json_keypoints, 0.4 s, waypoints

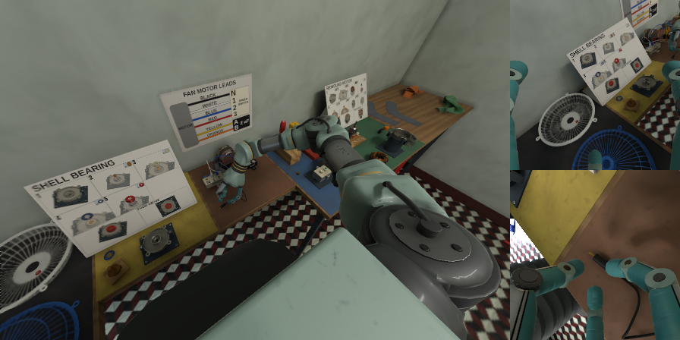R 502 -153 52, -8 55 -83, 12 -83 -55, 28, tips 0 -22 147, 19 11 147, -19 11 146. L 283 511 375, 80 -54 -25, -50 -84 21, 142, tips 0 82 147, 71 -41 147, -71 -41 147. Base. Head -33 48. Camera 90 -41 677, 57 -37 -74, -54 -84 0
{"right": {"points": [510.6, -218.6, 151.8, 498.7, -133.4, 64.8, 504.3, -172.7, 38.6], "thumb": [0.0, -21.6, 146.7], "index": [18.8, 11.1, 146.7], "middle": [-19.0, 11.1, 146.3]}, "left": {"points": [186.6, 575.6, 405.3, 241.9, 442.5, 391.8, 323.5, 578.6, 358.3], "thumb": [0.0, 82.0, 146.6], "index": [71.1, -41.1, 146.5], "middle": [-71.1, -41.1, 146.5]}, "base": [0.0, 0.0, 0.000], "head": [-0.572, 0.829]}

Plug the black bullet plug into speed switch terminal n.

{"right": {"points": [514.4, -217.9, 99.5, 495.8, -121.8, 26.1, 502.4, -156.3, -5.5], "thumb": [0.0, -21.4, 146.7], "index": [18.2, 11.0, 146.5], "middle": [-18.8, 11.1, 146.3]}, "left": {"points": [186.5, 575.5, 405.4, 241.9, 442.4, 391.8, 323.5, 578.4, 358.5]}, "base": [0.0, 0.1, 0.000], "head": [-0.570, 0.829]}
